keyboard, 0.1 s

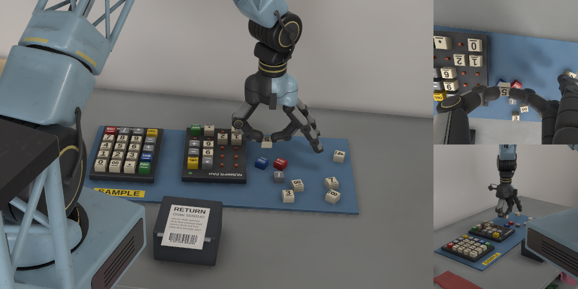R 139 926 1316, 2 100 0, 100 -2 0, 15, tips 0 -23 158, 30 109 169, 0 16 160, -30 109 169. Camera 998, 2 58 81, 100 -3 0

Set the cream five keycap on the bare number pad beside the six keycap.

> a25 f3 w5 x15 index 0 -3 2 middle 0 -1 -1 ring 0 -2 1
